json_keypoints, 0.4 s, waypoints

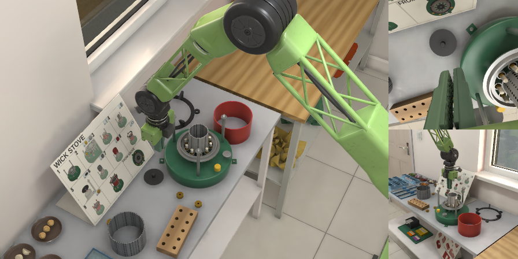R 881 18 127, 0 0 -100, 1 -100 0, 5. Base. Camera 246 886 1445, 33 -57 -75, -86 -51 0
{"arm": {"points": [881.4, 17.8, 247.1, 881.3, 30.2, 127.2, 881.5, 5.7, 127.1]}, "base": [0.0, 0.0, 0.000]}

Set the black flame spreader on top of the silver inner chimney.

{"arm": {"points": [883.6, 21.6, 229.3, 883.4, 46.0, 109.3, 883.8, -2.5, 109.2]}}
